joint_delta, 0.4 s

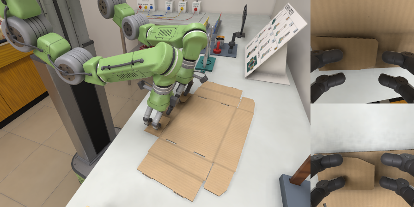R joints -13 -5 48 65 126 151 44, 458 -73 865, -16 10 -98, 1 99 10, 47, tips 19 -32 131, 18 31 130, -18 32 130, -18 -33 132. L joints -13 -13 68 45 136 137 -128, 458 77 864, -16 -10 -98, -1 -99 10, 48, tips 18 32 130, 18 -33 131, -18 -31 131, -18 31 130. Torso joints 739. Base. Camera 715 -486 1319, -43 66 -62, 85 53 -3

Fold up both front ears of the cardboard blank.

R565415711404389617332501i500500499m500500500r500500499 L565446645452416603361501t500500500i500500500m500500499r500501500 B500500500
